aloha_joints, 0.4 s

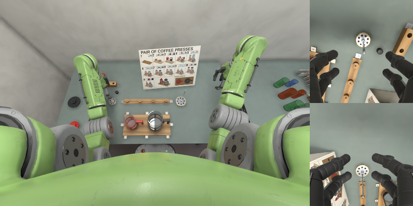R joints 24 -12 86 36 125 142 -79, 488 -377 258, 0 1 -100, -100 0 0, 37, tips 18 -27 146, 18 27 146, -18 27 146, -18 -27 146. L joints 16 -8 49 70 122 145 -59, 483 310 174, -1 0 -100, 97 26 0, 84, tips 18 50 147, 18 -50 147, -18 -50 147, -18 50 147. Torso joints 832. Base. Head 0 66. Camera 101 -6 855, 40 0 -92, 0 -100 0
[0.284, -0.135, 0.858, 1.221, 2.134, 2.530, -1.027, 0.67, 0.018, 0.050, 0.147, 0.018, -0.050, 0.147, -0.018, -0.050, 0.147, -0.018, 0.050, 0.147, 0.418, -0.202, 1.502, 0.620, 2.182, 2.477, -1.381, 0.29, 0.018, -0.027, 0.146, 0.018, 0.027, 0.146, -0.018, 0.027, 0.146, -0.018, -0.027, 0.146, 0.832, 0.000, 0.000, 0.000, 0.000, 1.152]

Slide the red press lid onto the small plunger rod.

[0.288, -0.140, 0.861, 1.225, 2.134, 2.531, -1.031, 0.67, 0.018, 0.050, 0.147, 0.018, -0.050, 0.147, -0.018, -0.051, 0.147, -0.018, 0.050, 0.147, 0.417, -0.213, 1.511, 0.625, 2.180, 2.479, -1.382, 0.29, 0.018, -0.027, 0.146, 0.018, 0.027, 0.146, -0.018, 0.027, 0.147, -0.018, -0.027, 0.146, 0.832, -0.065, 0.049, 0.002, 0.001, 1.150]
